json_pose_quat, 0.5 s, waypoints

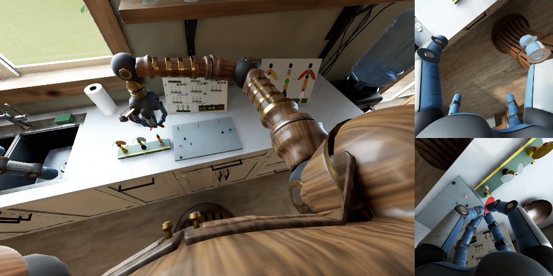R 592 96 214, 0 -1 -100, 100 2 0, 6, tips 0 -12 179, 23 0 179, 0 14 180, -23 0 179. L 265 361 484, 0 0 -100, 15 -99 0, 195, tips 0 110 179, 110 0 179, 0 -110 179, -110 0 179. Base. Camera 102 -18 749, 52 -17 -84, -30 -95 0
{"right": {"position": [0.592, 0.096, 0.214], "rotation": [0.002, 0.699, 0.715, -0.003], "gripper": 0.006, "thumb": [0.000, -0.012, 0.179], "index": [0.023, 0.000, 0.179], "middle": [0.000, 0.014, 0.180], "ring": [-0.023, 0.000, 0.179]}, "left": {"position": [0.265, 0.361, 0.484], "rotation": [0.000, 0.997, 0.073, -0.001], "gripper": 0.195, "thumb": [0.000, 0.110, 0.179], "index": [0.110, 0.000, 0.179], "middle": [0.000, -0.110, 0.179], "ring": [-0.110, 0.000, 0.179]}, "base": [0.000, 0.000, 0.000]}

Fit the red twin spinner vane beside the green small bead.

{"right": {"position": [0.588, 0.111, 0.176], "rotation": [0.000, 0.732, 0.681, 0.001], "gripper": 0.000, "thumb": [0.000, -0.010, 0.178], "index": [0.024, 0.000, 0.178], "middle": [0.000, 0.010, 0.179], "ring": [-0.024, 0.000, 0.179]}, "left": {"position": [0.265, 0.360, 0.484]}}
